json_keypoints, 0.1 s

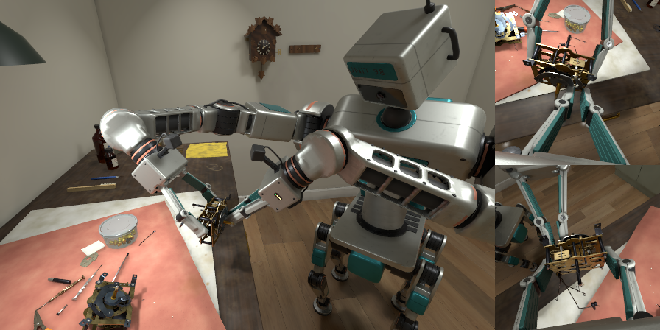R 763 -254 128, -25 65 -72, 93 37 1, 87. L 715 -221 115, 23 -69 -69, -93 -37 6, 12. Camera 1085 111 468, -72 -56 -41, -61 79 -2
{"right": {"points": [792.3, -331.3, 215.2, 713.1, -273.5, 127.8, 812.4, -234.3, 129.1]}, "left": {"points": [686.5, -138.2, 197.7, 699.6, -226.7, 116.1, 729.4, -214.8, 114.3]}}

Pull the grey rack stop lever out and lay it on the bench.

{"right": {"points": [791.9, -331.0, 215.8, 716.9, -271.4, 128.7, 807.5, -235.4, 129.8]}, "left": {"points": [686.6, -139.1, 198.7, 699.7, -227.7, 117.2, 729.7, -215.7, 115.4]}}
